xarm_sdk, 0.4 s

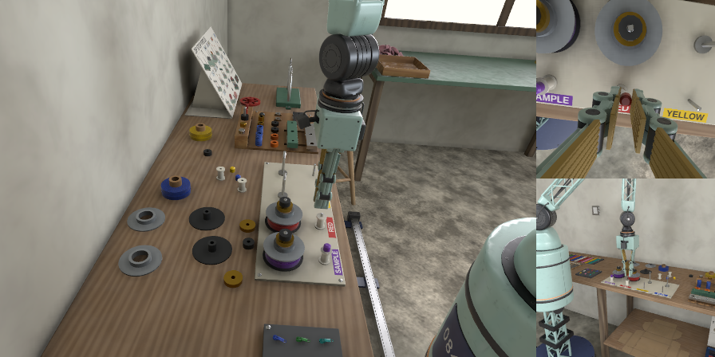R 298 -411 96, 1 -1 -100, 0 -100 1, 15. Base. Camera 435 312 610, 0 -84 -55, -100 -4 6
arm.set_servo_cartesian([297.9, -410.9, 95.8, 179.3, -0.6, 0.1])
arm.set_gripper_position(72)
base.move(0.0, 0.0, 0.0)

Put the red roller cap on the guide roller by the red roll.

arm.set_servo_cartesian([290.3, -405.1, 81.9, 179.9, -0.1, 0.1])
arm.set_gripper_position(43)
base.move(-0.1, -0.1, 0.0)
